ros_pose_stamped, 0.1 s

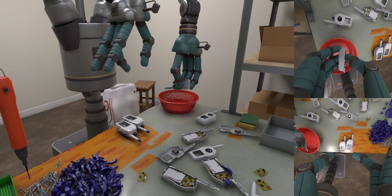R 661 -230 291, 6 3 -100, 2 -100 -3, 70, tips 0 -50 230, 37 164 207, 0 48 233, -37 161 210. L 703 64 149, 5 -19 -98, -13 -98 18, 2, tips 0 20 230, 37 -19 235, 0 -10 234, -37 -22 236. Camera 1157 -752 415, -61 71 -35, 77 64 -2
right_pose: {position: {x: 0.6607, y: -0.2299, z: 0.2908}, orientation: {x: -0.999, y: -0.011, z: -0.030, w: 0.016}}
right_gripper: {position: 0.0697}
right_thumb: {thumb_x: 0.0000, thumb_y: -0.0499, thumb_z: 0.2299}
right_index: {index_x: 0.0368, index_y: 0.1641, index_z: 0.2068}
right_middle: {middle_x: 0.0000, middle_y: 0.0481, middle_z: 0.2326}
right_ring: {ring_x: -0.0368, ring_y: 0.1606, ring_z: 0.2099}
left_pose: {position: {x: 0.7028, y: 0.0639, z: 0.1490}, orientation: {x: 0.993, y: -0.060, z: 0.033, w: 0.092}}
left_gripper: {position: 0.0017}
left_thumb: {thumb_x: 0.0000, thumb_y: 0.0196, thumb_z: 0.2302}
left_index: {index_x: 0.0368, index_y: -0.0186, index_z: 0.2347}
left_middle: {middle_x: 0.0000, middle_y: -0.0104, middle_z: 0.2338}
left_ring: {ring_x: -0.0368, ring_y: -0.0216, ring_z: 0.2355}

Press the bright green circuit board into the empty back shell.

right_pose: {position: {x: 0.6608, y: -0.2301, z: 0.2907}, orientation: {x: -0.999, y: -0.011, z: -0.031, w: 0.016}}
right_gripper: {position: 0.0694}
right_thumb: {thumb_x: 0.0000, thumb_y: -0.0503, thumb_z: 0.2299}
right_index: {index_x: 0.0369, index_y: 0.1636, index_z: 0.2064}
right_middle: {middle_x: 0.0000, middle_y: 0.0481, middle_z: 0.2323}
right_ring: {ring_x: -0.0369, ring_y: 0.1650, ring_z: 0.2057}
left_pose: {position: {x: 0.7027, y: 0.0632, z: 0.1353}, orientation: {x: 0.993, y: -0.060, z: 0.033, w: 0.092}}
left_gripper: {position: 0.0000}
left_thumb: {thumb_x: 0.0000, thumb_y: -0.0023, thumb_z: 0.2196}
left_index: {index_x: 0.0369, index_y: -0.0009, index_z: 0.2269}
left_middle: {middle_x: 0.0000, middle_y: -0.0004, middle_z: 0.2298}
left_ring: {ring_x: -0.0369, ring_y: -0.0050, ring_z: 0.2296}
